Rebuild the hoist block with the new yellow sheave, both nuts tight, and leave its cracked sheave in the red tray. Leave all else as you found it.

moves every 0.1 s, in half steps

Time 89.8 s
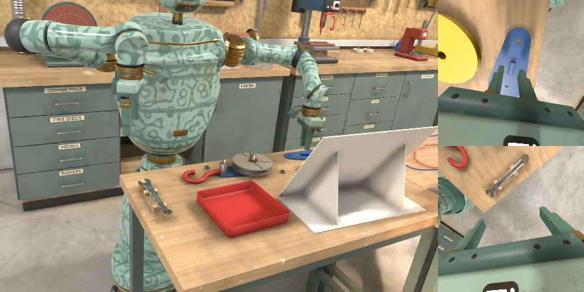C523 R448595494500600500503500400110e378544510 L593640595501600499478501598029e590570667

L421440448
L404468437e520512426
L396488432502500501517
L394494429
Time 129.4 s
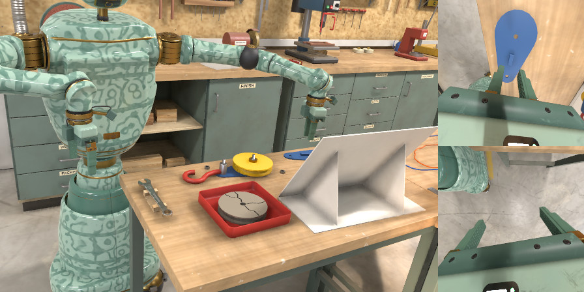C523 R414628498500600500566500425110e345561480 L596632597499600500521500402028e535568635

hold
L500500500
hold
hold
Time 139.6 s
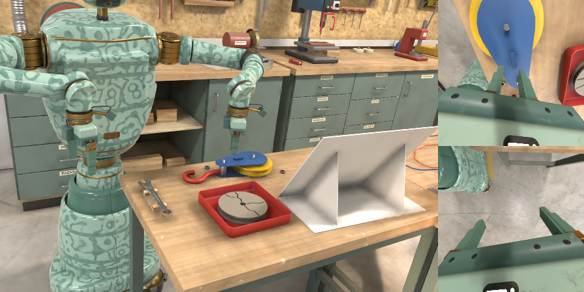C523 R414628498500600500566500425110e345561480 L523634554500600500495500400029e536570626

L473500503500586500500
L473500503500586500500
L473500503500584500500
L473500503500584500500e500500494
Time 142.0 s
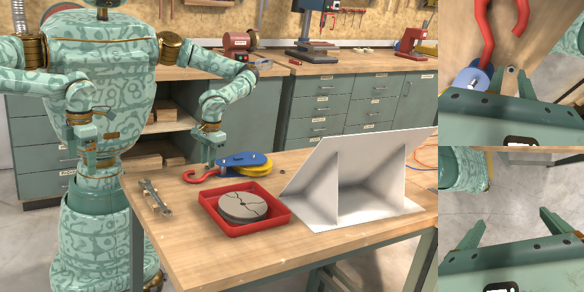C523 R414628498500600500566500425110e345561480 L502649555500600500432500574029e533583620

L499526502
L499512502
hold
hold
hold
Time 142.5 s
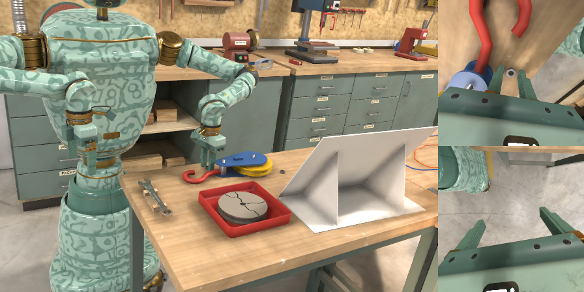C523 R414628498500600500566500425110e345561480 L502652556500600500432500574029e533585621

L500500500500498500471
hold
hold
hold
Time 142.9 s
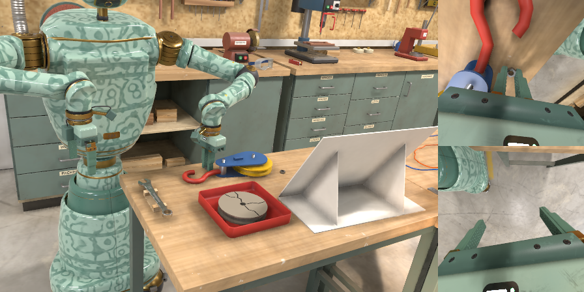C523 R414628498500600500566500425110e345561480 L502652556500600500432500573016e533585621

L500486500500494500500
L501464498500480500500
L505450498500452500500
L508452497500420500500
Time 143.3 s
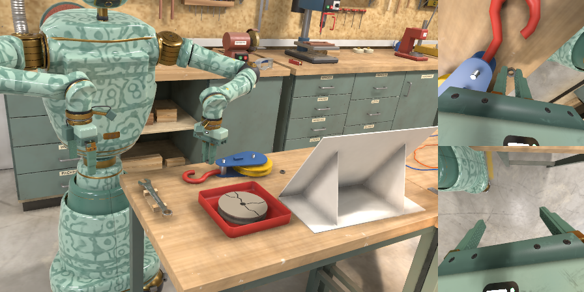C523 R414628498500600500566500425110e345561480 L503644555500600500416500554016e534582621

L510458495500398500500
L513460494502392501500
L514464492502390501500
L516468491500390500500
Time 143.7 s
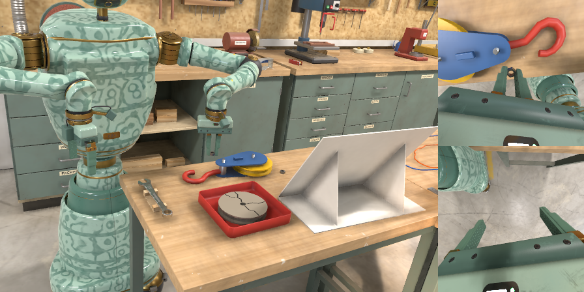C523 R414628498500600500566500425110e345561480 L506636554500600500402500478016e535576620

L519474490500390500500
L523480490500392500500
L527490487500392500500
L532498484500390500500
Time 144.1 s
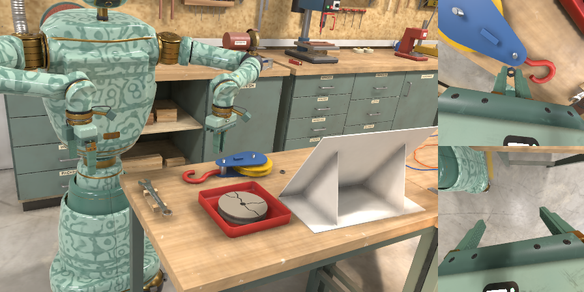C523 R414628498500600500566500425110e345561480 L511633551500600500448500415016e535572620

L535502481500390500500
L535504481498392499500
L527504487498416499500
L515502495501458498500
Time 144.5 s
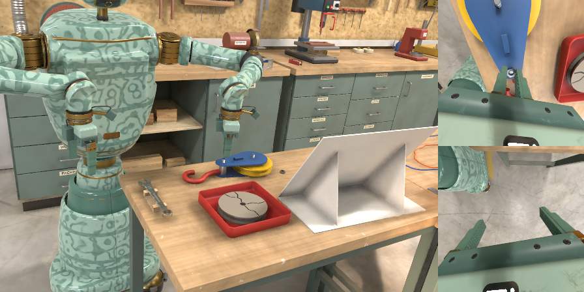C523 R414628498500600500566500425110e345561480 L517634548500600500512500401016e536571618

hold
hold
L498498499498500499500
hold
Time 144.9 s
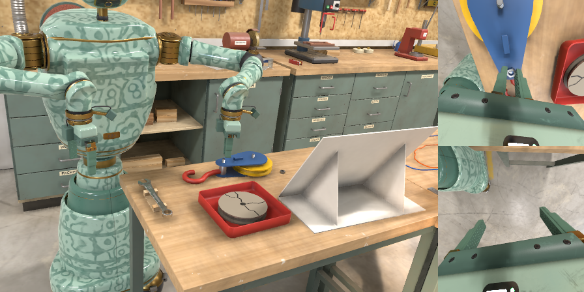C523 R414628498500600500566500425110e345561480 L517634547500600500514500401016e536571618

hold
L487502499
L477504498
L482506497
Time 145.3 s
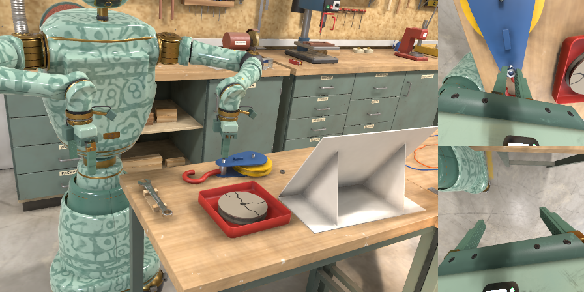C523 R414628498500600500566500425110e345561480 L515635547500600500514500401016e535571617

L492506499
L500508500
L500508500
L499508502
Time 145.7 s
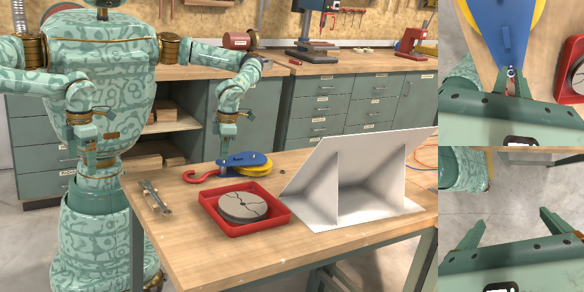C523 R414628498500600500566500425110e345561480 L514636547500600500514500401016e535572616

L499508502
L499510502
L497510501
L498506499
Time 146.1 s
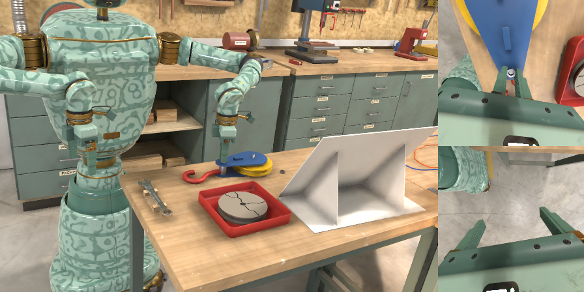C523 R414628498500600500566500425110e345561480 L514638547501600500514500401016e535573616

hold
hold
L498500499499550502500
L498500499499598502500
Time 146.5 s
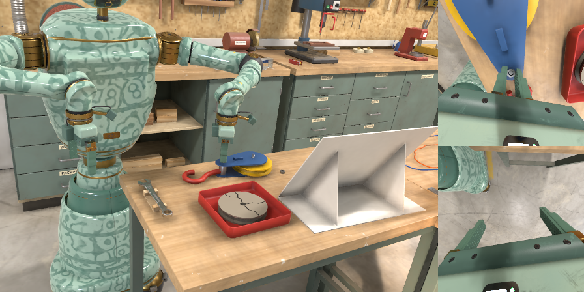C523 R414628499500600500566500425110e345561480 L514639547500600500490500400016e535573616

L498500499499620502500
L498500499500624500500
L498500499500624500500
L499500497500624500500
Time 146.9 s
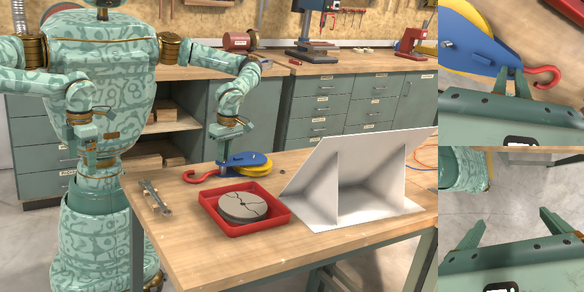C523 R414628499500600500566500425110e345561480 L515639547500600500417500444016e535576617

L499500497500624500500
L497500497500624500500
L497500497500624500500
L497500497500624500500
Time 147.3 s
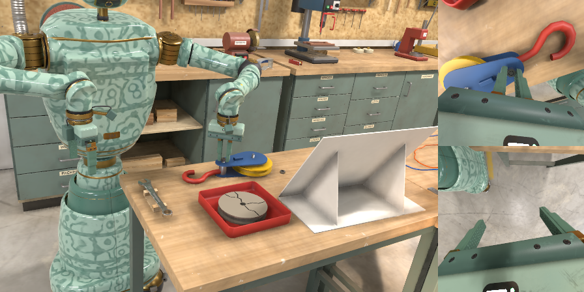C523 R414628499500600500566500425110e345561480 L515639547500600500405500530016e535578617

L497500497499624502500
L496500499499624502500
L496498499500624500500
L496498499500624500500
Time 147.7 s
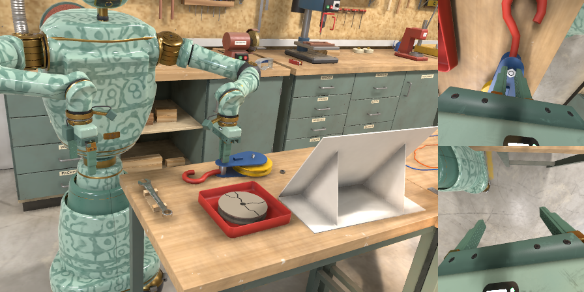C523 R414628498500600500566500425110e345561480 L515639547500600500464500593016e534581618

L494498498499624502500
L494498498499624502500
L496498499499624502500
L496498500500624500500
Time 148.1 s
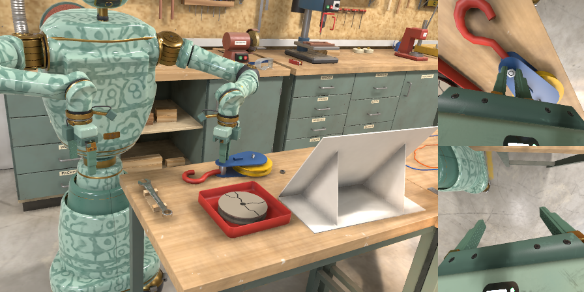C523 R414628498500600500566500425110e345561480 L515639547500600500550500586016e533583618

L496498500500624500500
L496498500500624500500
L496498500500626500500
L497498501502624501500
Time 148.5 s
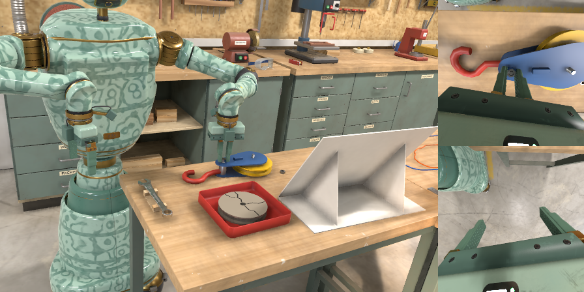C523 R414628498500600500566500425110e345561480 L515639547500600500597500525016e533586618

L497498501502624501500
L497498501500616500500
L499498502500574500500
hold
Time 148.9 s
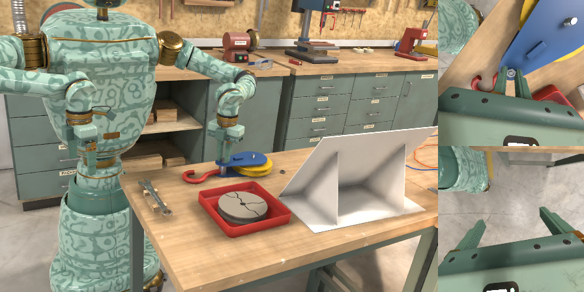C523 R414628498500600500566500425110e345561480 L514639547500600500587500450016e532589618

L499498502500504500500
hold
hold
L499498502500500500513
hold
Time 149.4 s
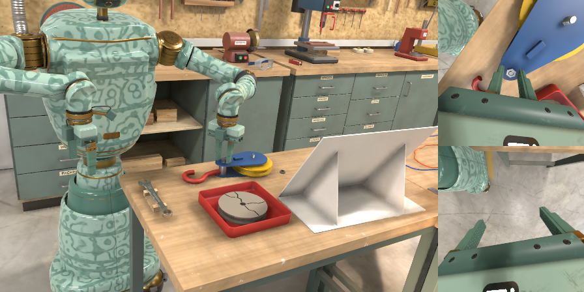C523 R414628498500600500566500425110e345561480 L514639547500600500586500450029e532589618

hold
hold
L500500500500492500500
L500498500500452500500
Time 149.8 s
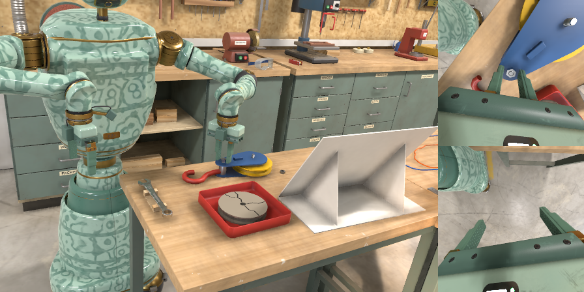C523 R414628498500600500566500425110e345561480 L514639547500600500587500451029e532589618

L500496500500408500500
L498496499500384500500
L499498502500380500500
L499500502500380500500
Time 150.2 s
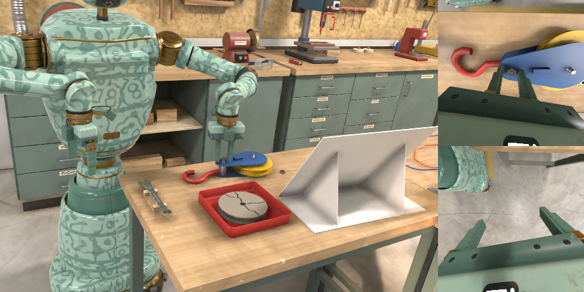C523 R414628498500600500566500425110e345561480 L514639547500600500594500535029e533586618

L499500502500382500500
L500498500500382500500
L500498500500380500500
L497500501500380500500
